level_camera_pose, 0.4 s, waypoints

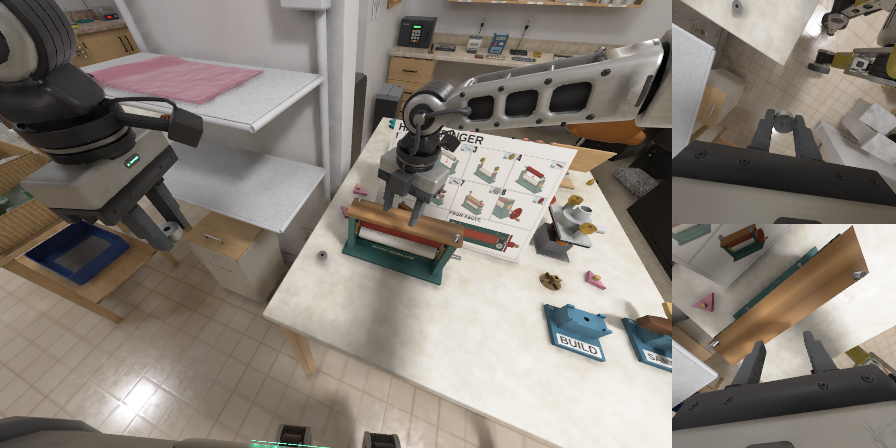R 136 343 342, 1 100 0, 70 -1 -71, 53. L -220 231 196, 0 100 0, -7 0 -100, 27. Base. Head 4 48. Camera 543, 0 74 67, 100 0 0
R534586336501600500570499429053 L445558299500600500493500400027 B500500500 E500500

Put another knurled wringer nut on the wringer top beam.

R521586336501600500599499485053 L445558299500600500493500400000
